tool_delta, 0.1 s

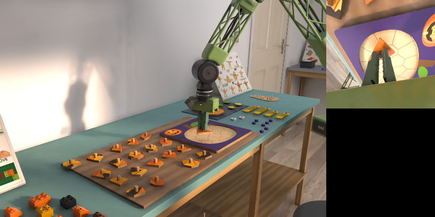R 161 437 1201, 0 100 -1, -80 1 61, 10. Base. Camera 497, 0 28 96, 100 0 0

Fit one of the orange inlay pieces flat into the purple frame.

R446512499500499490498 B500500500
